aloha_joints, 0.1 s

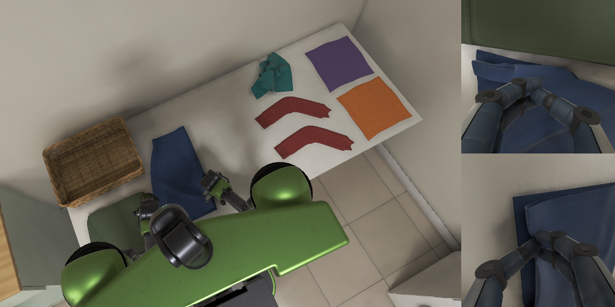R joints -24 -14 97 -14 -90 -65, 339 -75 42, 0 42 -91, 0 91 42, 0, tips 0 -5 146, 12 6 148, -12 4 146. L joints -14 -21 107 -16 -49 -154, 384 169 77, 0 -1 -100, 100 10 0, 0, tips 0 -1 142, 12 -4 145, -12 -4 145. Torso joints 782. Base. Camera -54 -60 1560, 34 -12 -93, -41 -91 -3
[-0.243, -0.369, 1.874, -0.282, -0.855, -2.683, 0.00, 0.000, -0.001, 0.142, 0.012, -0.004, 0.145, -0.012, -0.004, 0.145, -0.422, -0.240, 1.698, -0.239, -1.569, -1.136, 0.00, 0.000, -0.005, 0.146, 0.012, 0.006, 0.148, -0.012, 0.004, 0.146, 0.782, 0.000, 0.000, 0.000]

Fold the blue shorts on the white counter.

[-0.253, -0.365, 1.878, -0.294, -0.863, -2.678, 0.00, 0.000, 0.004, 0.143, 0.012, -0.006, 0.146, -0.012, -0.007, 0.147, -0.399, -0.250, 1.699, -0.242, -1.555, -1.155, 0.00, 0.000, 0.028, 0.123, 0.012, -0.023, 0.131, -0.012, -0.020, 0.132, 0.782, 0.000, 0.000, 0.000]
